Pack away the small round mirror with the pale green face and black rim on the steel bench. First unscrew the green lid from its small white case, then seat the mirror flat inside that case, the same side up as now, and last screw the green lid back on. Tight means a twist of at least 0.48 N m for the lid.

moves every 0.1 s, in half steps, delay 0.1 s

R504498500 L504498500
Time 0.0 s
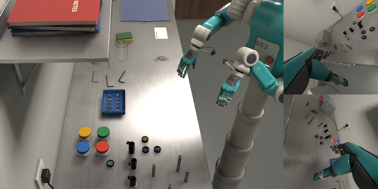C543 R553713509500600500432500427063t510492581i514569582m503570583r492570580l481569568e598678565 L578700458500600500568500573063t510508581i514431582m503430583r492430580l481431568e633697462

R488486488498510496500 L496492496504498514500e504500490
R465468471498524490500 L486482490507494534500e514502480
R443450457498536486500 L478476486511492550500e524506485
R433440449496544482500 L474474483513492556500
R429434447494548482500 L472474483515492558500e532506489
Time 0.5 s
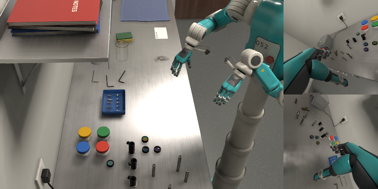C543 R543705501510599497418507444063t510492581i514569582m503570583r492570580l481569568e581684556 L573696456470595506562515577063t510508581i514431582m503430583r492430580l481431568e637698459

R427430446494548484500 L472472485515492558500e531500469
R431424451494548488500 L474472485513492558500e527494455
R437418453494548494500e403448440 L476472486515492558500e525496467
R443412459492548502500e415428456 L476470486519494558500e520500490
R447408467490548510500e431424461 L474468485521496558500e512504508
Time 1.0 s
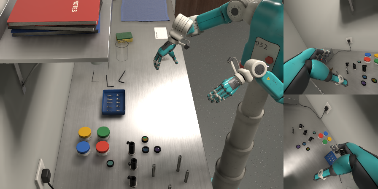C543 R525685488515598486402513483063t510492581i514569582m503570583r492570580l481569568e554675540 L564688452426566514544531584063t510508581i514431582m503430583r492430580l481431568e644698452

R453402473490546518500e445430457 L476462486523500556500e504504512
R459398475489544524500e457434453 L478456486527504553500e496502508
R466396477491542530500e465436453 L480450486531510549500
R472396481493540536500e473438453 L484446484535518547500
R474396483493538540500e481434464 L490440486537524541500
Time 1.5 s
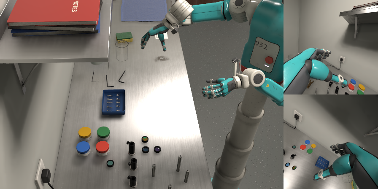C543 R514663483490597478402495518063t510492581i514569582m503570583r492570580l481569568e545661531 L557677449407525528535528590063t510508581i514431582m503430583r492430580l481431568e644698454

R476398484493536540500e487416472 L494436488537530533500e490490482
R478404488493534538500e495412476 L498434490537536527500e485474444
R482414494495532534500e500422476 L500434492537542525500
R488438494497522524500e503450476 L502434492536544521500
R498470496498510512500e502474488 L504434492536544519500
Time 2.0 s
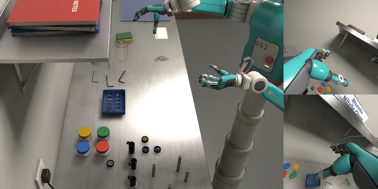C543 R506639479454587482419467548063t510492581i514569582m503570583r492570580l481569568e542641524 L556660446419486558557510582063t510508581i514431582m503430583r492430580l481431568e642693442

Re500496496 L504436494536542517500
L504440498534540517500
R504498502 L504456498524528512500
L504480498
L504496500502504502500
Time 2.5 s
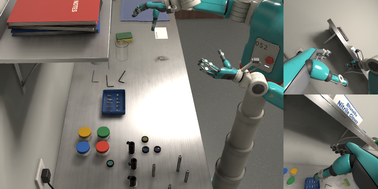C543 R505637479451586483421465550063t510492581i514569582m503570583r492570580l481569568e542638523 L556645445444460573579500561063t510508581i514431582m503430583r492430580l481431568e640678426

hold
L506498502500500500500
hold
hold
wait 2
R508498502 L506498502
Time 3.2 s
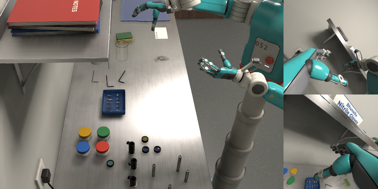C543 R505637479451586483421465550063t510492581i514569582m503570583r492570580l481569568e542638523 L556645445445459573580500560063t510508581i514431582m503430583r492430580l481431568e640678426

R510498502e502490500 L508498502
Re502490500
hold
L506498502
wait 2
R504502500 L504502502
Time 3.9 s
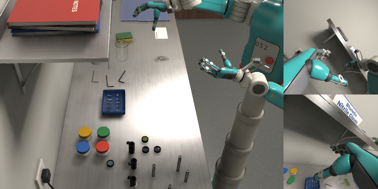C543 R506637479451586483421465550063t510492581i514569582m503570583r492570580l481569568e542637524 L557645445445459573580500560063t510508581i514431582m503430583r492430580l481431568e640679426

R506506500 L504508502
R506514500e498518492 L504514502e498514500
R504522500e498528492 L506520500e496524500
R504528500e500532492 L506528500e496530498
R504532500e500534494 L504534502e496534498
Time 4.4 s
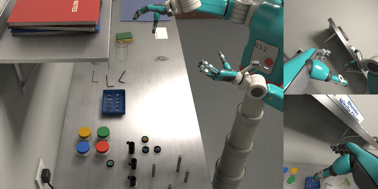C543 R506641479451586483421465550063t510492581i514569582m503570583r492570580l481569568e542642524 L557649445445459573580500560063t510508581i514431582m503430583r492430580l481431568e640684426

R506540502e500540496 L504540502e496538498
R506546502e498544496 L504546502e498540498
R504552502e498548498 L506552502e502540498
R504546500e498544496 L506546502e500538496
R504542500e498542494 L504542502e498538496
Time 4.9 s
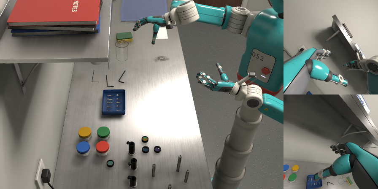C543 R506651479451586483421465550063t510492581i514569582m503570583r492570580l481569568e542651524 L557660445445459573580500560063t510508581i514431582m503430583r492430580l481431568e640693427

R506540500e500540494 L504540502e496540498
R506540500e500540494 L504540502e496540498
R504540500e498540494 L504540502e496540498
R504542500e498542494 L506540502e498540496
R504544500e498542496 L506542500e498542496
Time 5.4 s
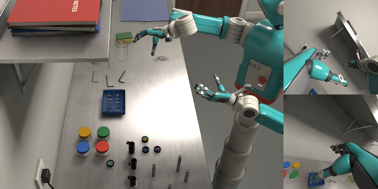C543 R506664479451586483421465550063t510492581i514569582m503570583r492570580l481569568e542664524 L557672445445459573580500560063t510508581i514431582m503430583r492430580l481431568e640707427

R504544500e498544496 L504544500e498542496
R504540502e498542494 L504542502e496542498
R506538502e498542494 L504538502e496542498
R506542500e498542494 L504540502e496542498
R504542500e498542496 L504542502e498542498
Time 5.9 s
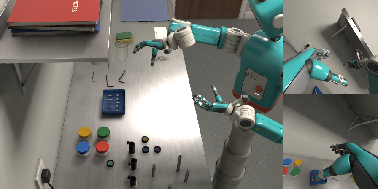C543 R506675479451586483421465550063t510492581i514569582m503570583r492570580l481569568e542675524 L557684445445459573580500560063t510508581i514431582m503430583r492430580l481431568e640719427

R504540500e498540496 L504542502e498540498
R504540500e498538496 L506540502e498538496
R504540500e498540496 L506538502e498540496
R504540502e498540496 L504538502e496542498
R504540502e498540496 L504540502e496542498
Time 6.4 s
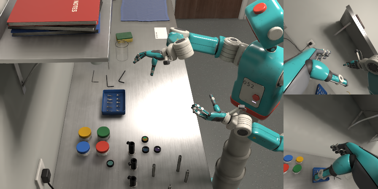C543 R506685479451586483421465550063t510492581i514569582m503570583r492570580l481569568e541683524 L557694445445459573580500560063t510508581i514431582m503430583r492430580l481431568e640728427

R504540500e498540494 L504540502e496542498
R504542500e498542494 L504542502e496542498
R504542500e498540496 L504542502e496542498
R504540500e498540496 L504540502e496542498
R504542500e498540496 L504540502e496542498
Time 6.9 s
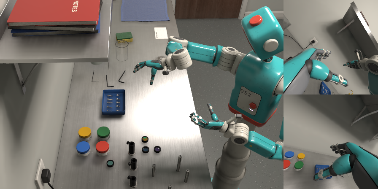C543 R506696479451586483421465550063t510492581i514569582m503570583r492570580l481569568e541694525 L557705445445459573580500560063t510508581i514431582m503430583r492430580l481431568e639740427

R504542502e498540496 L504540502e496542498
R504538502e498540496 L504538502e496542498
R504538500e498538494 L504540502e496542498
R504542500e498540496 L504542502e496544498
R504542500e498542496 L504542502e496546500
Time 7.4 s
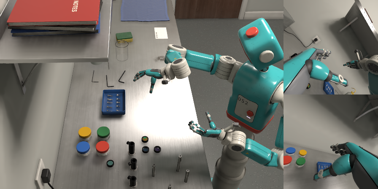C543 R506707479451586483421465550063t510492581i514569582m503570583r492570580l481569568e541704525 L557716445445459573580500560063t510508581i514431582m503430583r492430580l481431568e639752428

R504540500e498540496 L504540502e496546500
R504542500e498540496 L504540502e496544498
R504542502e498540496 L504542502e496546498
R504544502e498542496 L504544502e496548500
R504544500e498542496 L504542502e496548500
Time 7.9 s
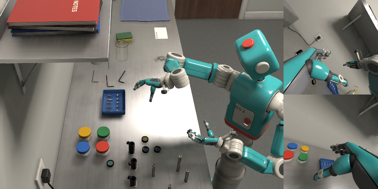C543 R506719479451586483421465550063t510492581i514569582m503570583r492570580l481569568e540715525 L557727445445459573580500560063t510508581i514431582m503430583r492430580l481431568e638765428

R504540500e498540494 L504540500e494548500
R504540500e498540494 L504540500e494548502
R504538500e498540496 L504538502e494548502
R504534502e498538494 L504534502e492548502
R504528502e498534494 L504528502e490544502
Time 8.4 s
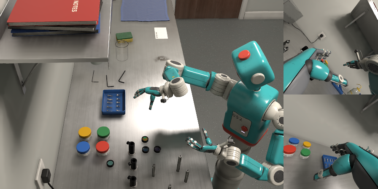C543 R506731479451586483421465550063t510492581i514569582m503570583r492570580l481569568e540728525 L557739445445459573580500560063t510508581i514431582m503430583r492430580l481431568e637781430

R504522500e498526494 L504520502e492532502
R504514500e498514496 L504512502e494520502
Re500506496 L504508502e498510502
L504502502e498502500
R504500500
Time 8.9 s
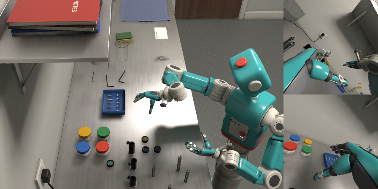C543 R506735479451586483421465550063t510492581i514569582m503570583r492570580l481569568e540731525 L557743445445459573580500560063t510508581i514431582m503430583r492430580l481431568e635787431

hold
hold
hold
R472510499498494500500
R440520495494488498500
R420528494492486496500
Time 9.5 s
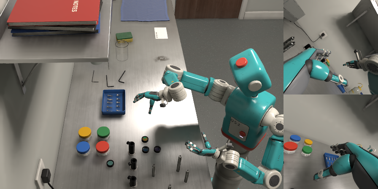C543 R502736479452586480419466548063t510492581i514569582m503570583r492570580l481569568e540733526 L557743445445459573580500560063t510508581i514431582m503430583r492430580l481431568e635787431

R412530492490484496500
R410530492490482496500
R410530492490480496500
R410530492490480496500
R412534492490482496500
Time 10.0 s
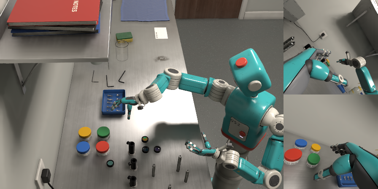C543 R481744476460586468412473538063t510492581i514569582m503570583r492570580l481569568e539736524 L557743445445459573580500560063t510508581i514431582m503430583r492430580l481431568e635787431

R430544493492486498500
R452554495494490498500
R478558498
R496552500
R506532502
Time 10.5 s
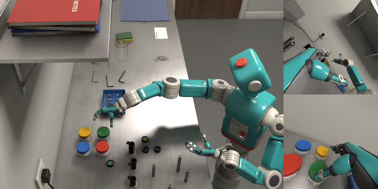C543 R464757474466585459407478530063t510492581i514569582m503570583r492570580l481569568e537741514 L557743445445459573580500560063t510508581i514431582m503430583r492430580l481431568e636787431

hold
hold
R506498500
hold
hold
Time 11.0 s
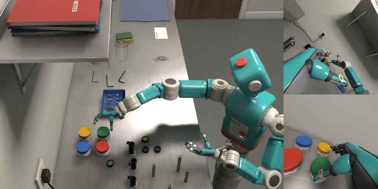C543 R464760475466584458407478530063t510492581i514569582m503570583r492570580l481569568e537742515 L557743445445459573580500560063t510508581i514431582m503430583r492430580l481431568e636787431

R506514500
R504530498
R504536498
R506532498
R506528500
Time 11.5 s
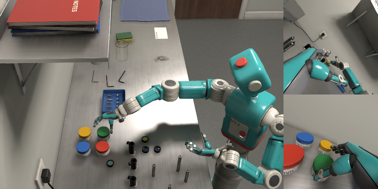C543 R464765474466584458407478530063t510492581i514569582m503570583r492570580l481569568e537744515 L557743445445459573580500560063t510508581i514431582m503430583r492430580l481431568e636787431

R506526502
R506516502
hold
hold
Rt500505501i500496501m500495500r500495500l500497502
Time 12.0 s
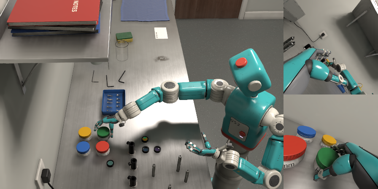C543 R464771474466584458407478530063t510492581i514569582m503570583r492570580l481569568e537747515 L557743445445459573580500560063t510508581i514431582m503430583r492430580l481431568e636787431

Ri500495501
Rt500506500i500494500m500495500r500495500l500496502
Rt500505500i500496500m500495500r500495500l500496502
Rt500504500i500496500m500495500r500495500
Rt500505500i500495500m500495500r500495500l500497501
Rt500501500i500501500m500495500r500495500l500496501
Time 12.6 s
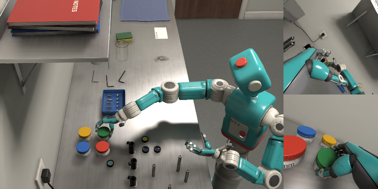C543 R464771474466584458407478530052t510500582i514562583m503561583r492561580l481563571e537747515 L557743445445459573580500560063t510508581i514431582m503430583r492430580l481431568e636787431

Ri500501500m500495500r500495500
Rt500505500i500498500m500499500r500496500l500496501
Rt500513500i500493500m500499500
Rt500520499i500490500m500497499
Rt501520498i500490500m500495499
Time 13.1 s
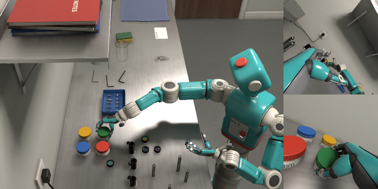C543 R464771474466584458407478530048t510502582i514560583m503560583r492555580l481557572e537747515 L557743445445459573580500560063t510508581i514431582m503430583r492430580l481431568e636787431

Rt501520498i499488500m500493499r500498500l500498500
Rr500497500
hold
Rr500497500
hold
hold
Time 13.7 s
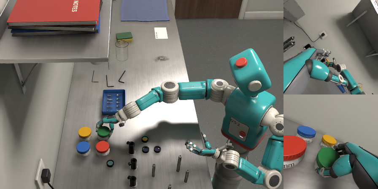C543 R464771474466584458407478530046t510503582i514560583m502558582r492555580l481555572e537747515 L557743445445459573580500560063t510508581i514431582m503430583r492430580l481431568e636787431

R506466500500498502500
R508432500500496502500e498466494
R520416500502488500500
R536418499502476500500
R558436495502456500500
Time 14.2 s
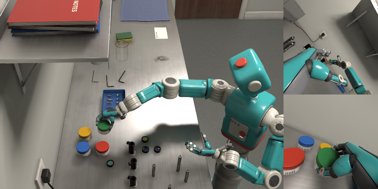C543 R466758474469585457406477524046t510503582i514560583m502558582r491555580l481555572e537741516 L557743445445459573580500560063t510508581i514431582m503430583r492430580l481431568e635787431

R578456494504440500500
R588470494504432500500
R590476492504428500500
R590480488504428500500
R590482486502428500500
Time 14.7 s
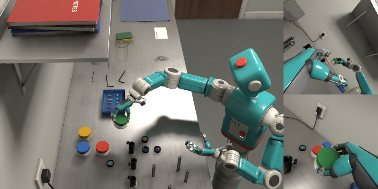C543 R486748472495586450407477470046t510503582i514560583m502558582r491555580l481555572e540740531 L557743445445459573580500560063t510508581i514431582m503430583r492430580l481431568e635787431

R590484484502428498500
R590484482502428498500
R590486478502428498500
R593486474500426498500
R593488472500428498500e491494470
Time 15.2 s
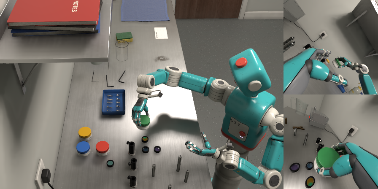C543 R509745467526587458444479420046t510503582i514560583m502558582r491555580l481555572e541740534 L557743445445459573580500560063t510508581i514431582m503430583r492430580l481431568e635787431

R593488470500428496500e491492464
R593490468498428496500t499519498m501494500
R593490464498428496500
R595492464498430496500
R593492464498430496500
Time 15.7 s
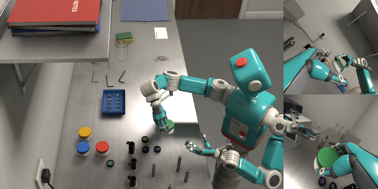C543 R533742459548586483503479402046t509503582i514560583m503558583r491555580l481555572e538739525 L557743445445459573580500560063t510508581i514431582m503430583r492430580l481431568e636787431

R587492468498436496500
R577492472498444496500
R548496483500466498500
R520498494500488500500
hold
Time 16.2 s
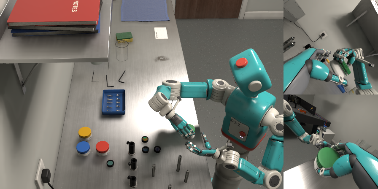C543 R550741453554584506545477414046t509503582i514560583m503558583r491555580l481555572e538739510 L557743445445459573580500560063t510508581i514431582m503430583r492430580l481431568e635787431

hold
Rt501519498
hold
hold
R502500500
hold
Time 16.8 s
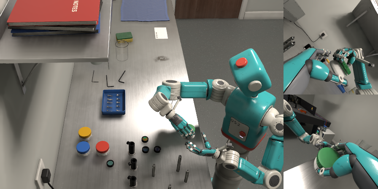C543 R550741453554584505545477414046t510503582i514560583m503558583r491555580l481555572e538739510 L557743445445459573580500560063t510508581i514431582m503430583r492430580l481431568e635787431

hold
R504498500
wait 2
L488496520492500496500
L471492535486500494500
L467494539488500496500
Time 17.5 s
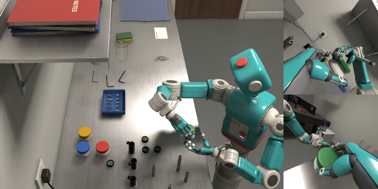C543 R550740453553584505545477414046t510503582i514560583m503558583r491555580l482554572e538739510 L554743449444464575580501560063t510508581i514429582m503430583r492430580l481431568e631787433

L475498535494500498500
L479500532
L483500530i500502501
L492500518i500501500
L500500508
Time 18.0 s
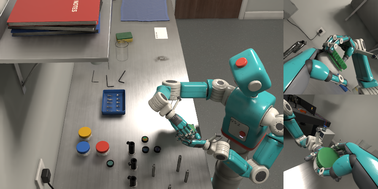C543 R550741453553584505545477414046t511502582i514559583m503557583r491554580l482555572e538739510 L548743456443467575580502561063t510508581i514430582m503430583r492430580l481431568e625788438

Rm500497500r501498499
Lm500505500r500505500l500503502
hold
Lm500505500r500505500l500504502
L502498504500500500500m500505500r500505500l500504502
